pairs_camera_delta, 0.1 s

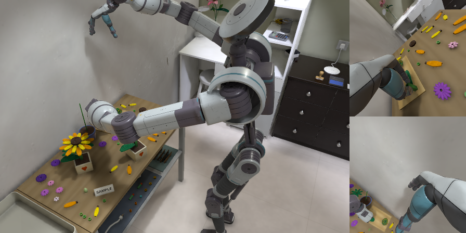R -393 -458 1540, 0 77 64, -95 -20 24, 119, tips 21 -14 152, 30 130 154, 6 130 155. L -433 46 1821, -19 70 68, -39 59 -71, 2, tips 21 -42 153, 24 -74 155, 9 -54 89. Base. Camera 1271, 0 -77 -64

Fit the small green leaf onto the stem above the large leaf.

R: position x=+0 y=+0 z=+0 thumb thumb_x=+0 thumb_y=+0 thumb_z=+0 index index_x=+0 index_y=+0 index_z=+0 | L: position x=+0 y=-1 z=-1 grip=-2 thumb thumb_x=+0 thumb_y=-2 thumb_z=+0 index index_x=+0 index_y=+3 index_z=-1 middle middle_x=+0 middle_y=+0 middle_z=+0 | base forward=+0 left=+0 turn_left=+0.0
